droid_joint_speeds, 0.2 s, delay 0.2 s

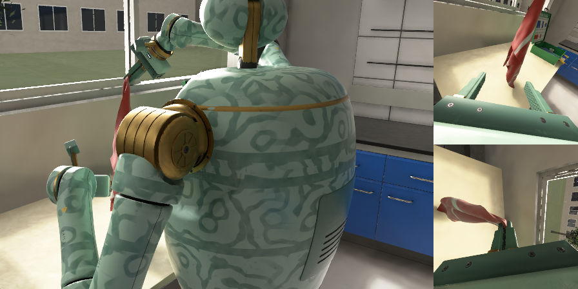R joints 122 47 -94 115 98 -84 -7, 525 -160 535, 73 16 -66, 64 18 75, 3. L joints 2 22 -13 138 64 -72 6, 404 88 307, 63 -70 -35, -75 -66 -2, 83. Torso joints 451. Base. Camera -388 700 684, 55 -79 -27, -82 -58 3

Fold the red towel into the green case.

[0.22, -0.04, 0.10, -0.24, 0.43, -0.22, -0.16, 1.00, -0.04, 0.01, 0.01, 0.02, 0.10, 0.19, -0.15, 0.27, 0.000, 0.000, 0.000, 0.00]
